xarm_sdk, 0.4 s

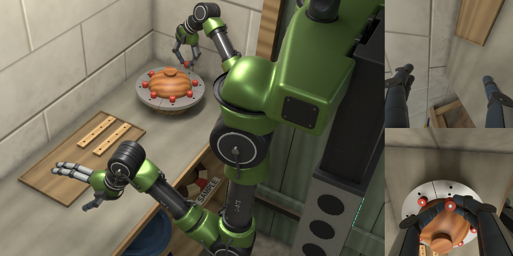R 601 -451 141, 0 0 -100, -99 -13 0, 14, tips 0 -16 145, 12 15 147, -12 16 146. L 510 305 180, 87 18 -46, -45 -9 -89, 126, tips 0 75 145, 12 -74 147, -12 -74 147. Base. Camera -177 935 1180, 35 -67 -65, -86 -50 4
right.set_servo_cartesian([601.5, -451.1, 141.5, 179.9, 0.0, -82.3])
right.set_gripper_position(95)
right.move_thumb(0.0, -15.6, 144.7)
right.move_index(11.5, 15.4, 146.5)
right.move_middle(-11.5, 15.7, 146.4)
left.set_servo_cartesian([509.9, 305.4, 179.8, -117.4, 0.2, -78.5])
left.set_gripper_position(850)
left.move_thumb(0.0, 75.2, 145.4)
left.move_index(11.5, -74.1, 146.5)
left.move_middle(-11.5, -74.1, 146.5)
base.move(0.0, 0.0, 0.0)

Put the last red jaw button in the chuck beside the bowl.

right.set_servo_cartesian([600.8, -452.0, 133.4, 179.9, -0.2, -82.4])
right.set_gripper_position(3)
right.move_thumb(0.0, -10.8, 142.8)
right.move_index(11.5, 11.3, 144.9)
right.move_middle(-11.5, 10.6, 144.7)
left.set_servo_cartesian([509.8, 305.6, 179.8, -117.4, 0.2, -78.5])
